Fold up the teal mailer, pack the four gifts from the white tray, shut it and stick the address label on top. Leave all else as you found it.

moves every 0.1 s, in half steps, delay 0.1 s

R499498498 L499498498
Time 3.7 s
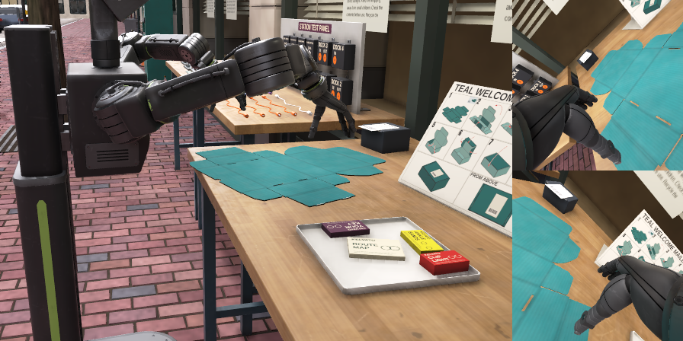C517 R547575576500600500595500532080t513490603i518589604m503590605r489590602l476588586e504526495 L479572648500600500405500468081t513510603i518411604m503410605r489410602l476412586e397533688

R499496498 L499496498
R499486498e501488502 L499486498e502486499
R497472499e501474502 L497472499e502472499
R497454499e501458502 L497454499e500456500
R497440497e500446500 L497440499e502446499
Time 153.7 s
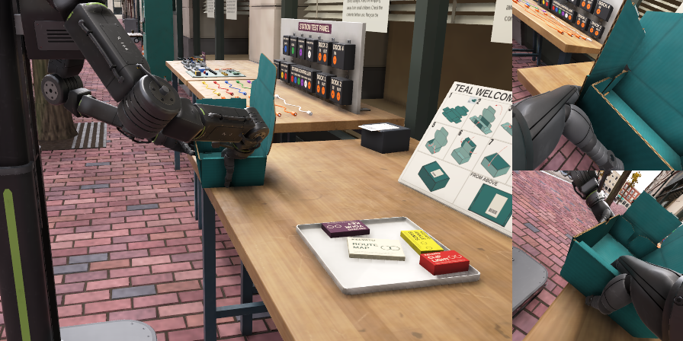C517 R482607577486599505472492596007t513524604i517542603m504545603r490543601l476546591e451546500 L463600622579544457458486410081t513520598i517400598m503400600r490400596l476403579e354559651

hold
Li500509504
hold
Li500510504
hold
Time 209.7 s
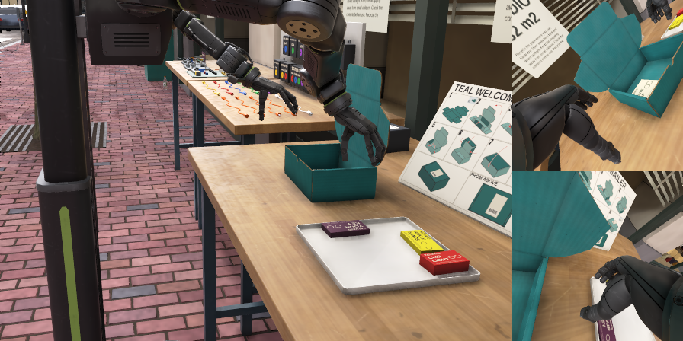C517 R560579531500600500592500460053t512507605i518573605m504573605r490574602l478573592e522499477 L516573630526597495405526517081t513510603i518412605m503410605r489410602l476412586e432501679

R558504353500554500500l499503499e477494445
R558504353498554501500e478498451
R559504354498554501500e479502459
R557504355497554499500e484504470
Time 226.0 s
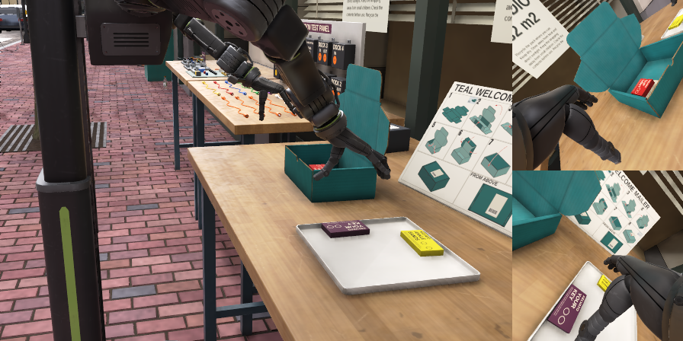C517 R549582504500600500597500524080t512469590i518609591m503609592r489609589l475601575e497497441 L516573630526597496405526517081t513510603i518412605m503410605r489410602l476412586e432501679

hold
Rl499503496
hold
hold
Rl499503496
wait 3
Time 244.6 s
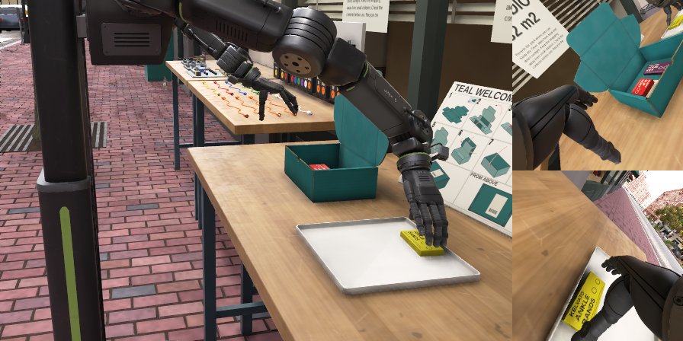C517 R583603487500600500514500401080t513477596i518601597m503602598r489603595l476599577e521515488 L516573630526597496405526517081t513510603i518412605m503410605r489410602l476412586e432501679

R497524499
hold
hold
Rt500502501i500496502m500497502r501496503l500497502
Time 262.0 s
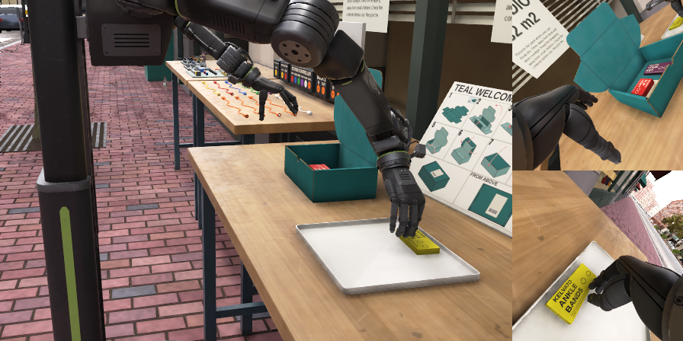C517 R575601487500600500526500403017t512524605i519552608m503555607r489554604l474555594e520509477 L516573630526597496405526517081t513510603i518412605m503410605r489410602l476412586e432501679

R498492501500452500500m500511498r501510498l502511497
R497494499500450500500t500496500i499505498m500504499r500506499l501504498
R498492501500448500500t501500500e484494459
R497494499500448500500e480502456
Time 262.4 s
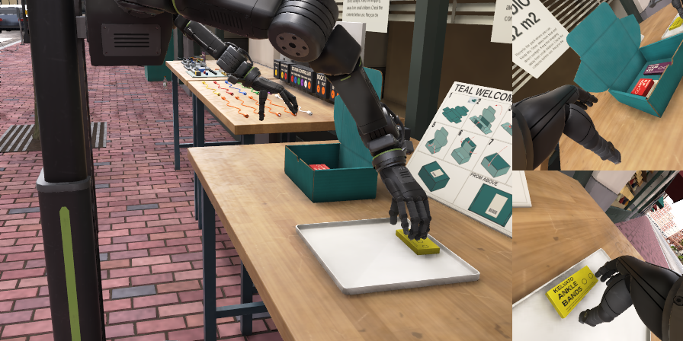C517 R575600487500600500548500412063t512501604i518577606m503577605r489576602l476576591e519506472 L516573630526597496405526517081t513510603i518412605m503410605r489410602l476412586e432501679

R497494499500450500500i499500500
R499492498502450499500
R500492500502450499500
R498492501502450499500
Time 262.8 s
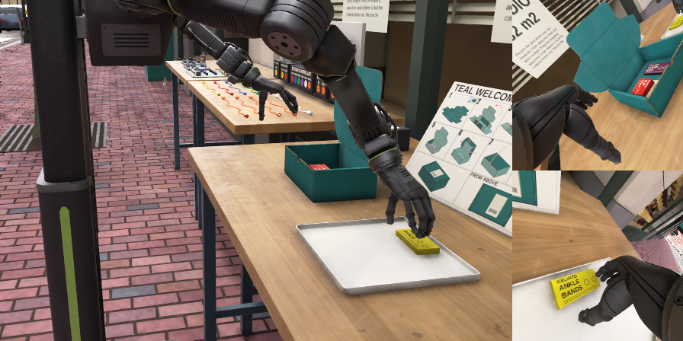C517 R575599487500600499570500429063t513502604i518578605m504577605r489578602l477576591e516505465 L516573630526597496405526517081t513510603i518412605m503410605r489410602l476412586e432501679

R498494501500450500500
R497494499500450500500e477500464
R497494499500450500500
R497494499500450500500
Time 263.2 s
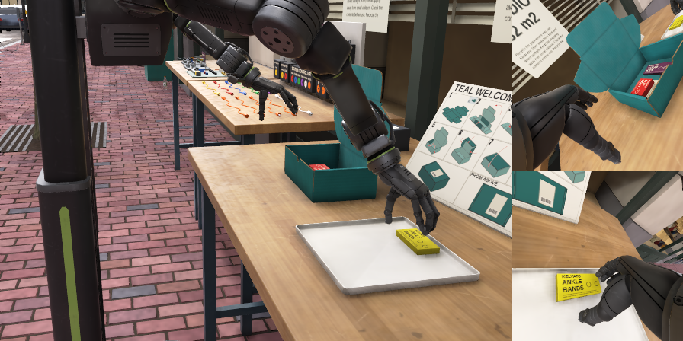C517 R575598488500600500587500451063t513502604i517577606m504577605r489578602l477576591e513504460 L516573630526597496405526517081t513510603i518412605m503410605r489410602l476412586e432501679

R498492501502450499500
R497492499502450499500
R497492499500450500500
R497492499500450500500e484496479
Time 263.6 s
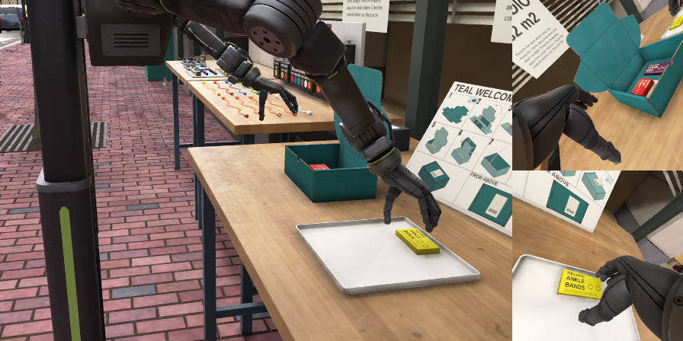C517 R575597488500600500597500476063t513502604i517577606m504577605r489578602l477576591e510503455 L516573630526597496405526517081t513510603i518412605m503410605r489410602l476412586e432501679

R498494501500450500500e485498481
R500494500502452499500
R500494500502456499500
R499494498502466499500
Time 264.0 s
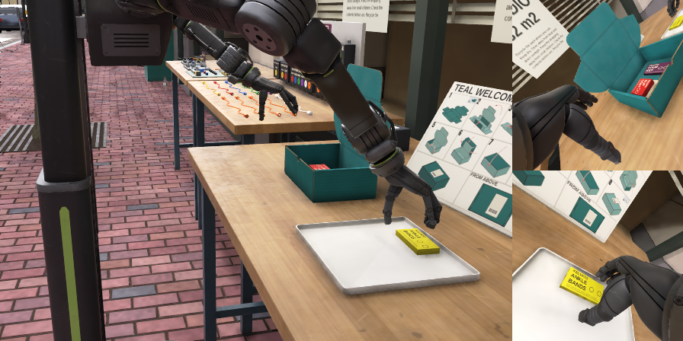C517 R575596488500600500600500502063t513502604i517577606m504577605r489578602l477576591e507503452 L516573630526597496405526517081t513510603i518412605m503410605r489410602l476412586e432501679

hold
R497496499500490500500
R498498501
hold
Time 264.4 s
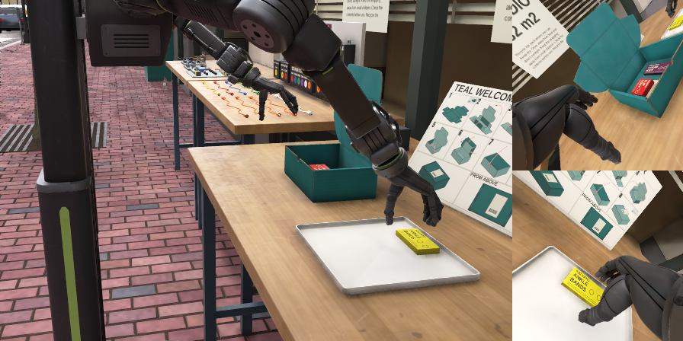C517 R575596488500600500598500517063t513502604i517577606m504577605r489578602l477576591e507501451 L516573630526597496405526517081t513510603i518412605m503410605r489410602l476412586e432501679

hold
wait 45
R503508501500498500500
R508518503500496500500
R513530505500494500500
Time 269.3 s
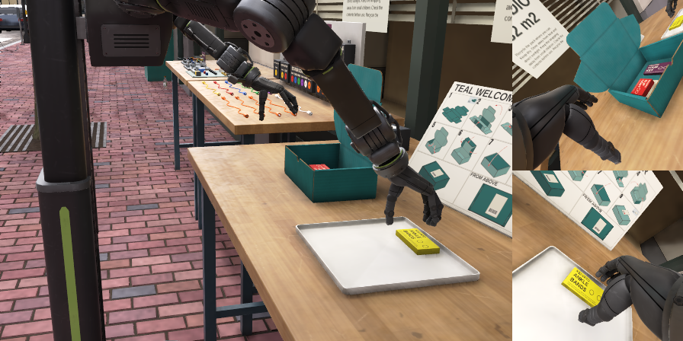C517 R575596488500600500598500518063t513502604i517577606m504577605r489578602l477576591e507501451 L516573630526597496405526517081t513510603i518412605m503410605r489410602l476412586e432501679

R516538506500494500500
R511540506499494498500
R505536502
R496528502
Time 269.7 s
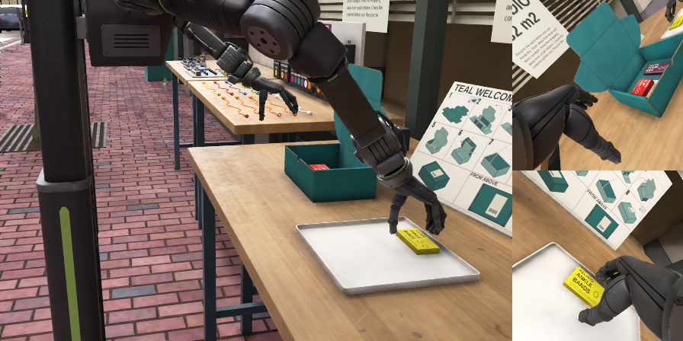C517 R578602488500600500598500521063t513502604i517577606m504577605r489578602l477576591e509505455 L516573630526597496405526517081t513510603i518412605m503410605r489410602l476412586e432501679

R490522498
R488516497
R485514496
hold
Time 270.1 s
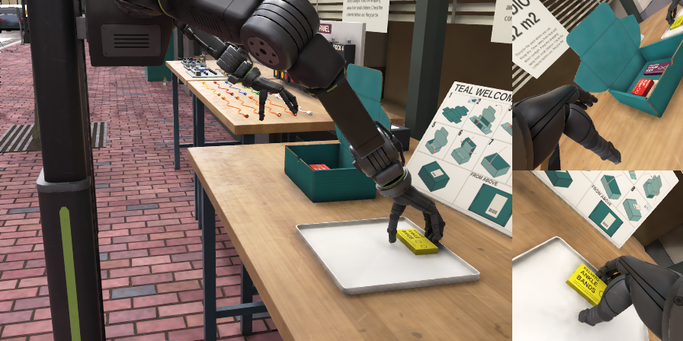C517 R577606489500600500598500522063t513502604i517577606m504577605r489578602l477576591e509509456 L516573630526597496405526517081t513510603i518412605m503410605r489410602l476412586e432501679

hold
hold
Rt500504500i500498500m500497500r500498500l500497500
Rt500506500i500496500m500495500r500496500l500495500
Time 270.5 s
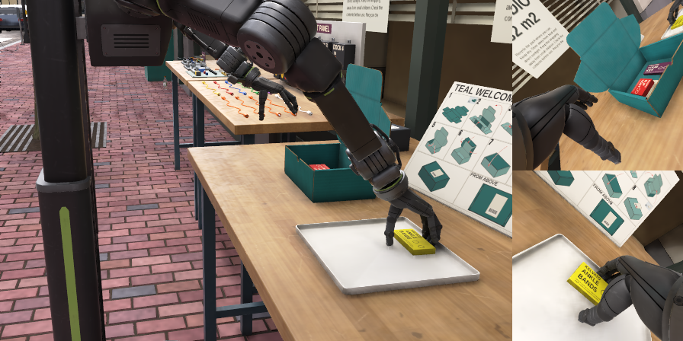C517 R576607488501600500598500522063t513502604i517577606m504578605r489578602l477576591e508510456 L516573630526597496405526517081t513510603i518412605m503410605r489410602l476412586e432501679

Rt500506500r500496500l499496500
Rt500505500i500496500m500495500r500496500l499500499
Rt500505500i500496500m500495500r500495500l499502498
Rt500505500i500496500m500495500r500495500
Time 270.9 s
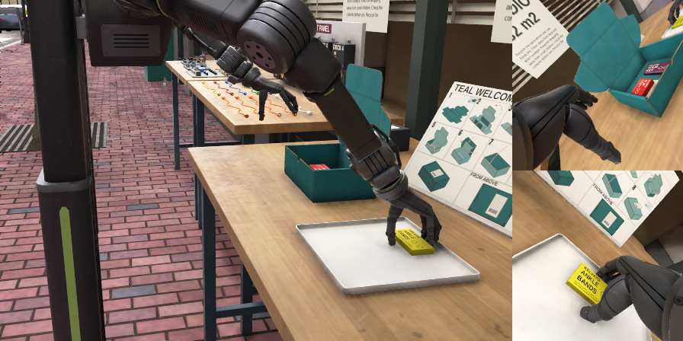C517 R576607488501600500598500522054t513507604i517574605m504574605r489574602l478568593e508510455 L516573630526597496405526517081t513510603i518412605m503410605r489410602l476412586e432501679

Rt500505500i500496500m500495500r500495500l499506498
Rt500504500i500496500m500495500r500495500
Rt500504500i500495500m500495500r500495500
Rt500504500m500495500r500495500
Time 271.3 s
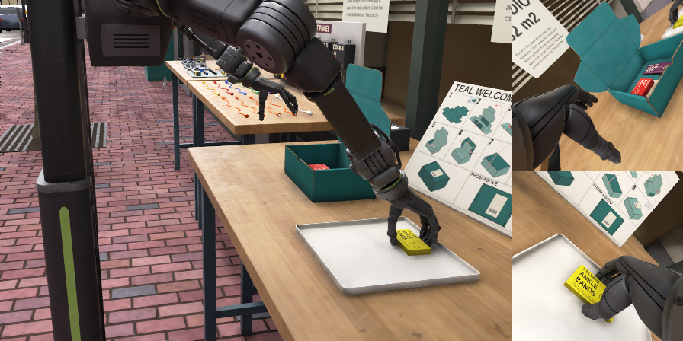C517 R576607488500600500598500522045t513512604i517570605m504568605r489567602l477574591e508509456 L516573630526597496405526517081t513510603i518412605m503410605r489410602l476412586e432501679

Rt500499500i500495500m499500500r500495500
Ri500495500m500501500r500500499
Rr500501500
Ri501495500
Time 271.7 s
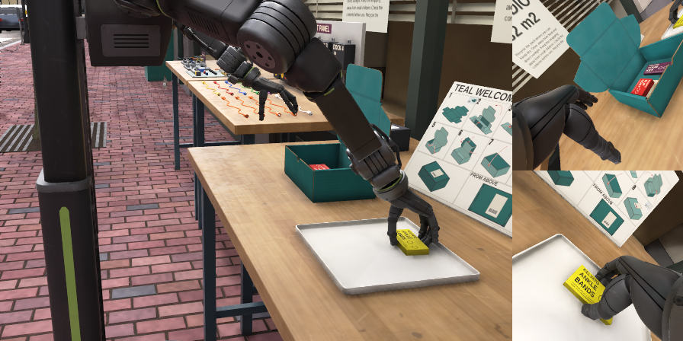C517 R576607488500600500598500522044t513510604i517567606m503567605r489564602l476575591e508509456 L516573630526597496405526517081t513510603i518412605m503410605r489410602l476412586e432501679

Rt500504500i500498500m500499500r501500500l500498500
Rt500509500i500496500m500498500r500499500
Rt501513499i500494499m500496500r500498500
Rl500498500
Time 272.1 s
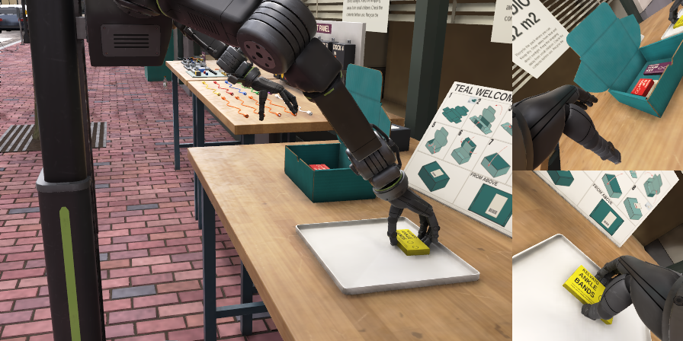C517 R576607488501600500598499522042t513511605i517566606m503566605r490565602l477573591e508509455 L516573630526597496405526517081t513510603i518412605m503410605r489410602l476412586e432501679

R497500499t500512498i500492499m500496499
R497492499i500492499r500497499l500498501
R497484499t500512498l500498500
R498468501
R498454501
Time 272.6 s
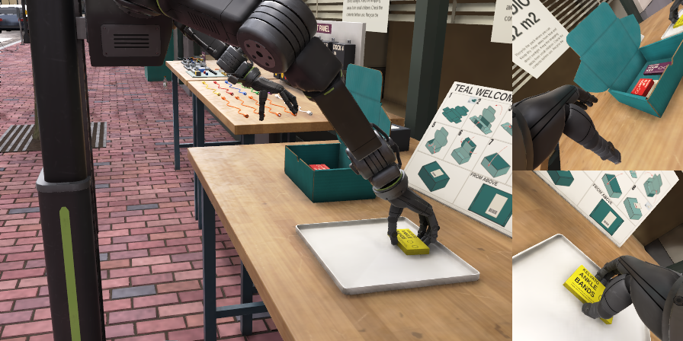C517 R576606488500600500598500522040t513512604i518566605m503565605r489564602l477571592e508509455 L516573630526597496405526517081t513510603i518412605m503410605r489410602l476412586e432501679

R498440501
R498434501l500498500
R496440500
R496452500501500502500e490478483
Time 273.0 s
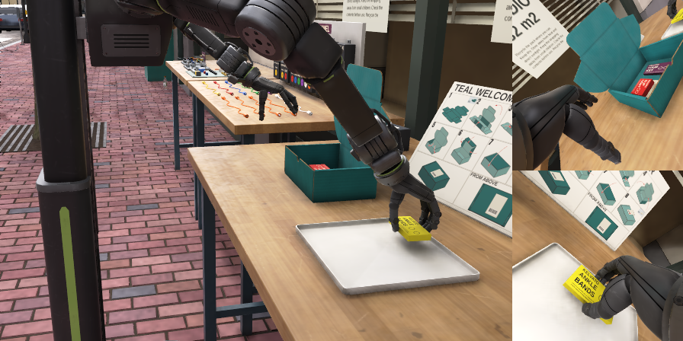C517 R576598488501600500598500522040t513512604i518565605m503565605r489564602l477569591e507503452 L516573630526597496405526517081t513510603i518412605m503410605r489410602l476412586e432501679

R496470500l500498500e493488490
hold
R498492501
hold
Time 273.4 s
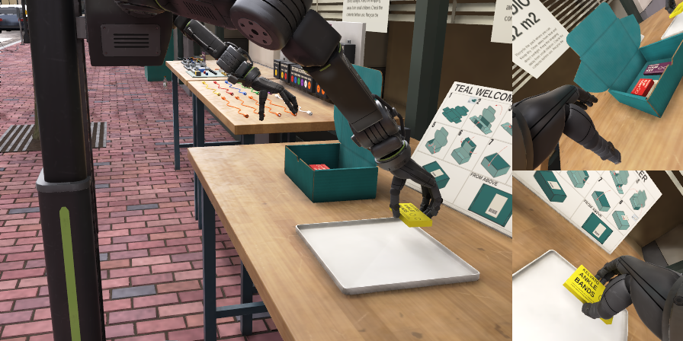C517 R576592488500600500598500522040t513512604i518565605m503565605r489564602l477567591e506500450 L516573630526597496405526517081t513510603i518412605m503410605r489410602l476412586e432501679

Rl500498500
hold
hold
Ri499492499r501498500l500498500
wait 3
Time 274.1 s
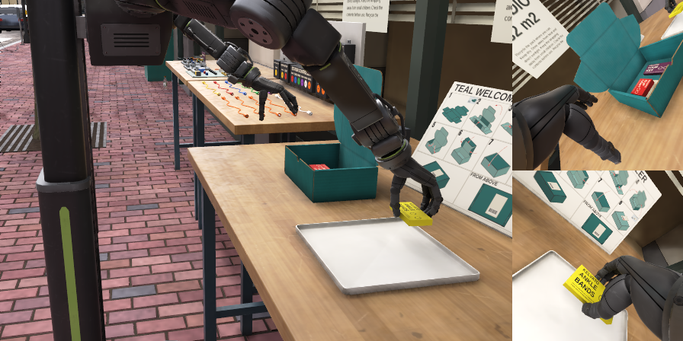C517 R576592488500600500598500522040t513512604i517565605m503565605r490564602l477563591e506500450 L516573630526597496405526517081t513510603i518412605m503410605r489410602l476412586e432501679

hold
Rt500513498l500499500
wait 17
R494496511
R487492525
R479484549
R469478571
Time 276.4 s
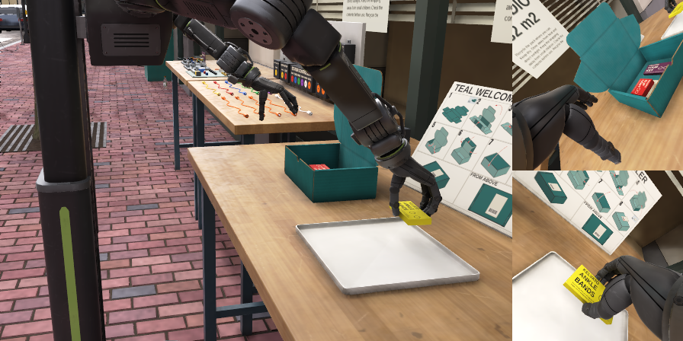C517 R575592489500600500598500522040t513512604i517565605m503565605r490564602l477562591e506500450 L516573630526597496405526517081t513510603i518412605m503410605r489410602l476412586e432501679

R461472597500498500500
R451468615e519502522
R447464625e528498533
R447462630500498500500
